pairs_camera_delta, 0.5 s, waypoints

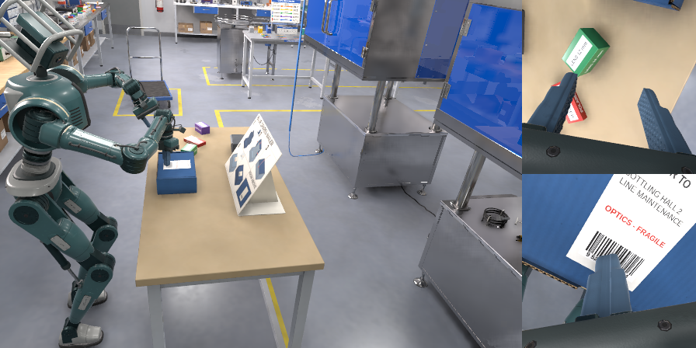R -405 -49 1643, -6 87 49, 84 31 -45, 0. L -475 -226 1770, 43 74 52, -88 47 7, 60. Base. Camera 1686, 7 -87 -48

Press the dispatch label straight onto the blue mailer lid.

R: position x=-2 y=+9 z=+5 rotation rx=-0.4 ry=-0.3 rz=+0.4 | L: position x=+2 y=+1 z=+1 rotation rx=+0.0 ry=-0.1 rz=+0.1 | base forward=+0 left=+0 turn_left=+0.0
